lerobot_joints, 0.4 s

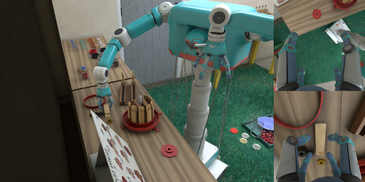R joints 55 42 -71 59 -102 67 104, 531 -334 871, 0 1 -100, -22 97 1, 60, tips 0 -37 123, 36 0 124, 0 36 123, -36 0 123. L joints 87 68 -62 114 -74 99 -23, 400 242 1244, 1 0 -100, 0 -100 0, 126, tips 0 73 123, 73 0 123, 0 -73 123, -73 0 123. Torso joints 601. Base. Camera 1166 615 1664, -58 -61 -53, -71 70 -3
{"right_j1.pos": 54.7, "right_j2.pos": 42.1, "right_j3.pos": -71.1, "right_j4.pos": 58.6, "right_j5.pos": -102.3, "right_j6.pos": 66.9, "right_j7.pos": 103.9, "right_grip.pos": 47, "right_thumb_x.pos": 0.0, "right_thumb_y.pos": -36.8, "right_thumb_z.pos": 123.1, "right_index_x.pos": 35.8, "right_index_y.pos": 0.0, "right_index_z.pos": 123.5, "right_middle_x.pos": 0.0, "right_middle_y.pos": 36.5, "right_middle_z.pos": 123.3, "right_ring_x.pos": -36.5, "right_ring_y.pos": 0.0, "right_ring_z.pos": 123.2, "left_j1.pos": 87.4, "left_j2.pos": 67.8, "left_j3.pos": -62.0, "left_j4.pos": 113.7, "left_j5.pos": -74.0, "left_j6.pos": 98.7, "left_j7.pos": -23.3, "left_grip.pos": 100, "left_thumb_x.pos": 0.0, "left_thumb_y.pos": 72.7, "left_thumb_z.pos": 123.1, "left_index_x.pos": 72.8, "left_index_y.pos": 0.0, "left_index_z.pos": 123.1, "left_middle_x.pos": 0.0, "left_middle_y.pos": -72.8, "left_middle_z.pos": 123.1, "left_ring_x.pos": -72.8, "left_ring_y.pos": 0.0, "left_ring_z.pos": 123.1, "t1.pos": 600.7, "forward.pos": 0.0, "left.pos": 0.0, "turn_left.pos": 0.0}

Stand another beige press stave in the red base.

{"right_j1.pos": 52.6, "right_j2.pos": 38.8, "right_j3.pos": -71.6, "right_j4.pos": 53.0, "right_j5.pos": -102.8, "right_j6.pos": 63.7, "right_j7.pos": 101.3, "right_grip.pos": 48, "right_thumb_x.pos": 0.0, "right_thumb_y.pos": -36.6, "right_thumb_z.pos": 123.1, "right_index_x.pos": 36.3, "right_index_y.pos": 0.0, "right_index_z.pos": 123.6, "right_middle_x.pos": 0.0, "right_middle_y.pos": 36.9, "right_middle_z.pos": 123.4, "right_ring_x.pos": -36.9, "right_ring_y.pos": 0.0, "right_ring_z.pos": 123.2, "left_j1.pos": 87.4, "left_j2.pos": 67.8, "left_j3.pos": -62.0, "left_j4.pos": 113.7, "left_j5.pos": -74.0, "left_j6.pos": 98.7, "left_j7.pos": -23.3, "left_grip.pos": 100, "left_thumb_x.pos": 0.0, "left_thumb_y.pos": 72.7, "left_thumb_z.pos": 123.1, "left_index_x.pos": 72.8, "left_index_y.pos": 0.0, "left_index_z.pos": 123.1, "left_middle_x.pos": 0.0, "left_middle_y.pos": -72.8, "left_middle_z.pos": 123.1, "left_ring_x.pos": -72.8, "left_ring_y.pos": 0.0, "left_ring_z.pos": 123.1, "t1.pos": 600.7, "forward.pos": 0.2, "left.pos": 0.0, "turn_left.pos": 0.0}
